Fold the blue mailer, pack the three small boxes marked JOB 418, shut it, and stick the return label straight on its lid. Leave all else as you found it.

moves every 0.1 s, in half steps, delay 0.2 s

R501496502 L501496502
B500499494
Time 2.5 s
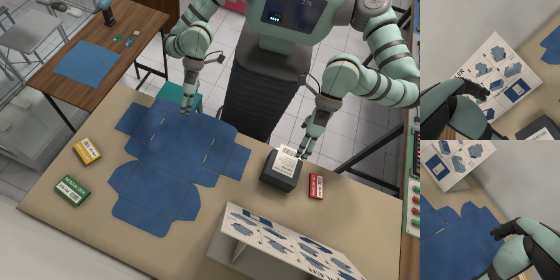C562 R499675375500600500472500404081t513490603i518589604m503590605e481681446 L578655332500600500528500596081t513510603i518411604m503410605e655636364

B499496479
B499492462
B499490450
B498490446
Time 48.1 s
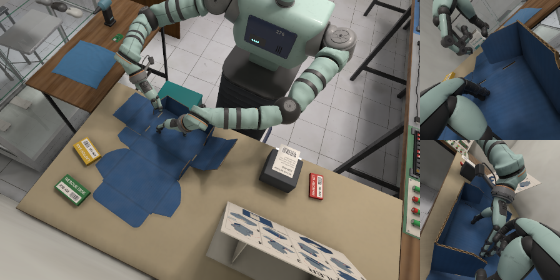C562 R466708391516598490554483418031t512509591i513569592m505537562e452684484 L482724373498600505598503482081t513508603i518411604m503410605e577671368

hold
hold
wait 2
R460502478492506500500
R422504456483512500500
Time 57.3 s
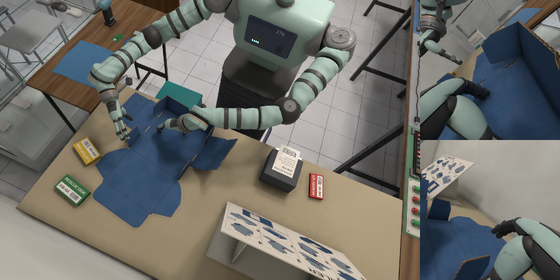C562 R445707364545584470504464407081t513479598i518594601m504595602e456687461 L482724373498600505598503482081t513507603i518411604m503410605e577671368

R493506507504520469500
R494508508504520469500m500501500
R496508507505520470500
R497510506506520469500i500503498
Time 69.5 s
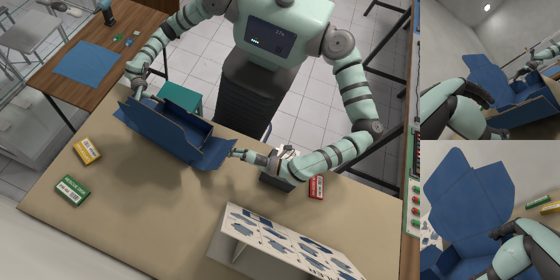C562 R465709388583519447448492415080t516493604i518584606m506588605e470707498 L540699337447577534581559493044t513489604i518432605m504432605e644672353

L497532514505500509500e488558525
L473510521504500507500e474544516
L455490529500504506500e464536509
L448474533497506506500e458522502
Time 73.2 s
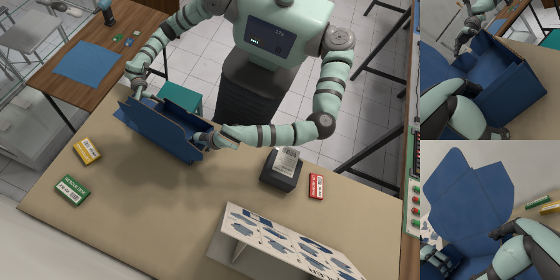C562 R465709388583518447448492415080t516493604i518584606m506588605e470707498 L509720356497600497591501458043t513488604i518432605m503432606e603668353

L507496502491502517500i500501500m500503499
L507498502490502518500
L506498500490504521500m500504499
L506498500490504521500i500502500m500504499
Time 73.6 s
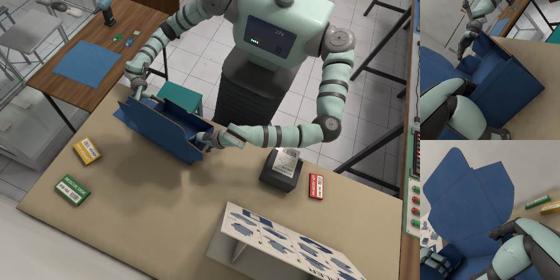C562 R465709388583518447448492415080t516493604i518584606m506588605e470707498 L510721356486599491590509458045t513489604i518431605m504431606e608670352

L506496500488504519500e525514501
L506498500488504519500
L504498502490502521500
L504498502490502521500
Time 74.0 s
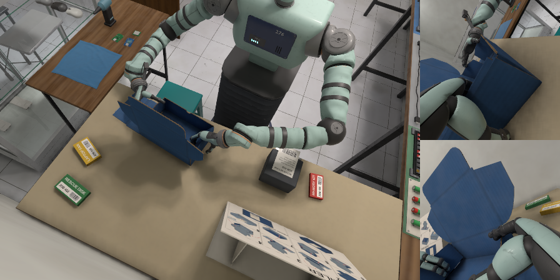C562 R465709388583518447448492415080t516493604i518584606m506588605e470707498 L510720355471594484587519454045t513489604i518432605m504432605e614674352

L506498500493502515500
L503498500496502507500
Li500502499
L503498500
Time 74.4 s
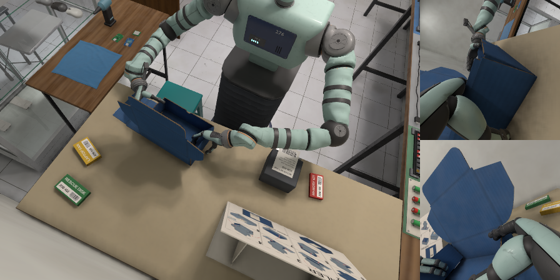C562 R465709388583518447448492415080t516493604i518584606m506588605e470707498 L510720356458588478583527451044t513489604i518432605m504433605e619679353

R503502500
Li500502500
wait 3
Lm500501499
hold
Li500502501m500501500
hold
hold
Li500503500
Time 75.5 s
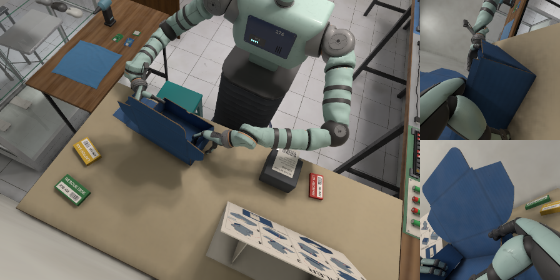C562 R465709388583518447448492415080t516493604i518584606m506588605e470707498 L510720356457587477582527450044t513489604i518432606m504433605e619679353

hold
hold
Lm500501500
hold
Li500502499
hold
hold
hold
Li499502500
hold
Lm499500500
hold
hold
Lm501500500
Li500502500
hold
Li501503500
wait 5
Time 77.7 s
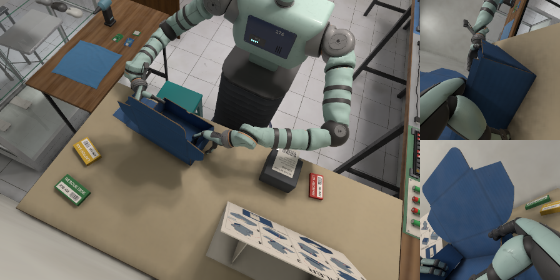C562 R465709388583518447448492415080t516493604i518584606m506588605e470707498 L510720355457587477582527450044t513489604i517432605m504432605e619679353

hold
hold
Li499503500
hold
hold
hold
hold
hold
Li500502500
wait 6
Lt500503500i500500499m500497500
hold
Li500499500
hold
hold
hold
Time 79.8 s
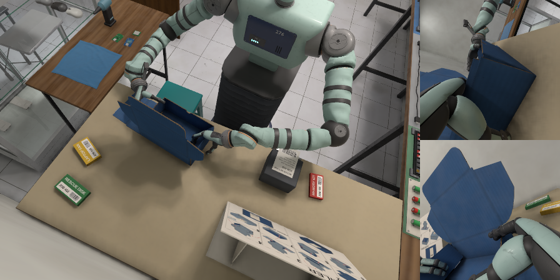C562 R465709388583518447448492415080t516493604i518584606m506588605e470707498 L510720355457588477582527450049t513491604i518430605m504430605e619679353

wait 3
Li501502500
hold
hold
Lt500493500i500501500m500506500
Lt500488500i499500500m500511500
Lt500488500m500506500
Lt500489500m500498499
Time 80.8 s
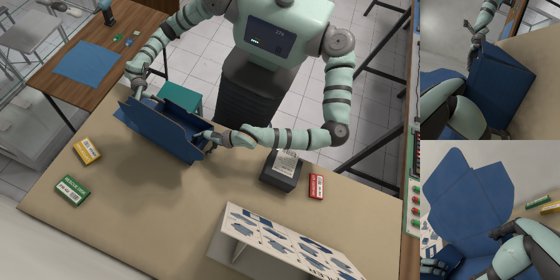C562 R465709388583518447448492415080t516493604i518584606m506588605e470707498 L510720355457587477582527450046t513489604i518430605m504431605e619679353

L504498502t500491500m500497499
Lt500491500
Lt500500499i500503500m500502500
Lt501491496i500511499m500507499
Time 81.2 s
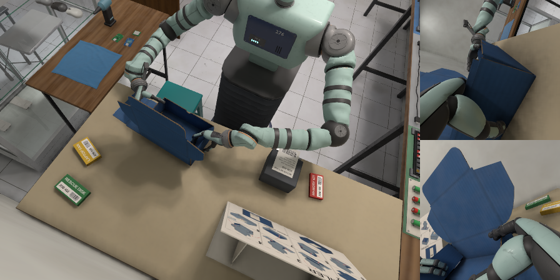C562 R465709388583518447448492415080t516493604i518584606m506588605e470707498 L510720356457587477582527450033t513475604i517429605m504430605e620679353

Lt502479490i500520497m500512498
Lt504471485i500525494m500514497
Li499521495m500510497
Lt504472486i499521494m500511497
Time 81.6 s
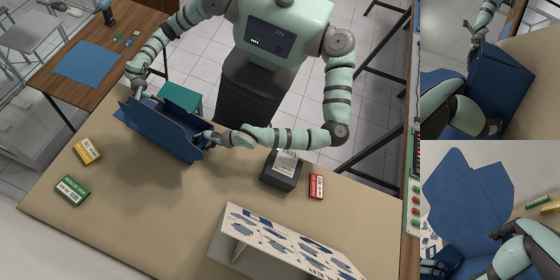C562 R465709388583518447448492415080t516493604i518584606m506588605e470707498 L510721356457588477582527450020t513469602i518437605m504436605e620679353

Lt504473486m500511497
Lt505472485
hold
hold
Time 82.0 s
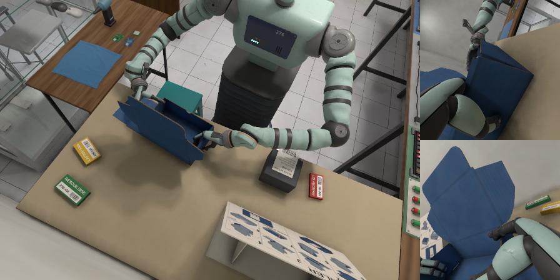C562 R465709388583519447448492415080t516493604i518584606m506588605e470707498 L511721355458588477583526450013t512467602i517442605m503440604e620679353

hold
hold
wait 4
L497494506
L496494507
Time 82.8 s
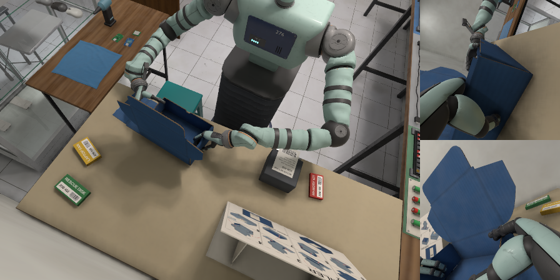C562 R465709388583519447448492415080t516493604i518584606m506587605e470707498 L511721355459588477583526451009t512465602i517444604m504443604e619678353

hold
hold
hold
Lt499506504i501509500m500511500
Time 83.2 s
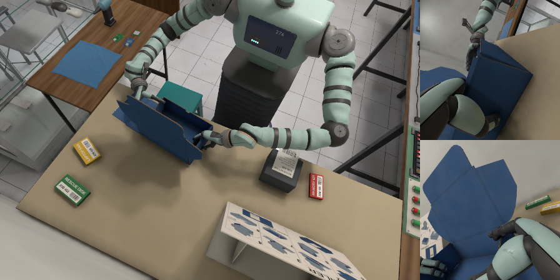C562 R465709388583519447448492415080t516493604i518584606m506587605e470707498 L510721356459588477583526451009t512465602i517444604m504443604e619678353

Lt500502504
L501496504t500500503
Lt500499501i500507499m500508498
Lt501496500i500507499m500508498
Lt502493497i500507499m500509498
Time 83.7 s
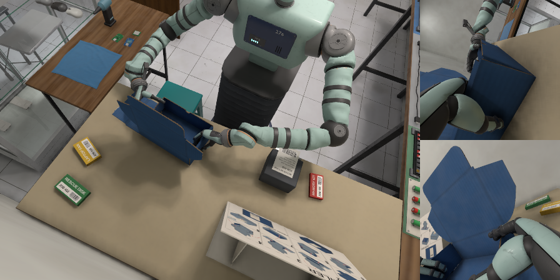C562 R465709388583518447448492415080t516493604i518584606m506587605e470707498 L510720356458588477582527450012t511472606i519448606m503447607e619679353

Lt501496497i499508499
hold
hold
hold
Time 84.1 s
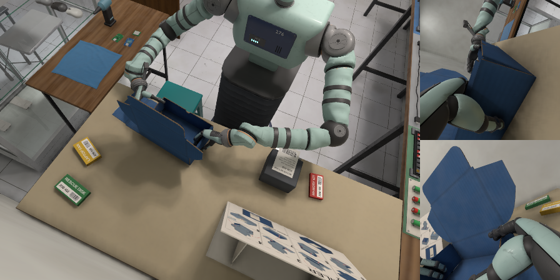C562 R465709388583518447448492415080t516493604i518584606m506587605e470707498 L510720356457587477582527450010t512472606i519450607m503449607e619679353

hold
L506504497500498500500t501492499i500506499
L507510499t501491499i500507499
L507516499t502491499
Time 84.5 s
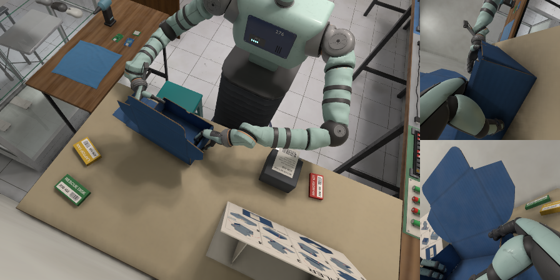C562 R465709388583518447448492415080t516493604i518584606m506587605e470707498 L510720357457587477582527450010t511474605i519451607m503450607e619679353

L504520499t503488498i499508498
L504524499t504488497i499505499
L504528499t505489497m501507498
hold
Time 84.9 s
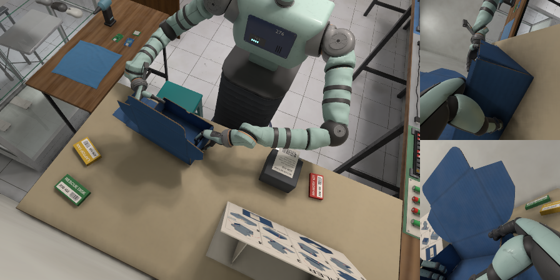C562 R465709388583518447448492415080t516493604i518584606m506588605e470707498 L510721357457587477583528451008t510472605i520452607m503451607e619680354

L503526497
hold
hold
L503528497t503499499i500503499m500504498
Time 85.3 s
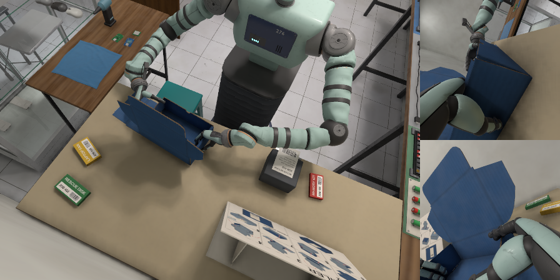C562 R465709388583518447448492415079t516494604i518584606m506588605e470707497 L510722357458588477583527451005t509471605i519453607m503452607e619680354

L503532497t501500500i500501500m500501500
L503538497t500499500i500499500m500499500
L504540496t501500500i500498500m500498500
R500500497 L500500497500500500500t501499500i500499500m500499500
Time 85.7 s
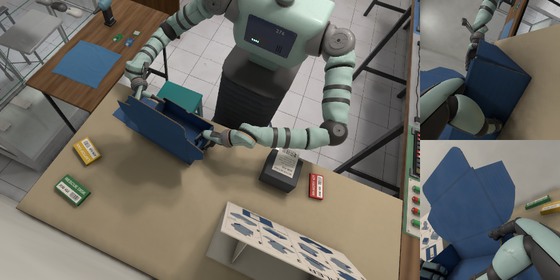C562 R465709388583518447448492415079t516494604i518584606m506588605e470707497 L510722357458588478583527451007t509473605i519454607m503453607e619680354

hold
R500500497500500500500 Li500499500
Lt500497500
hold
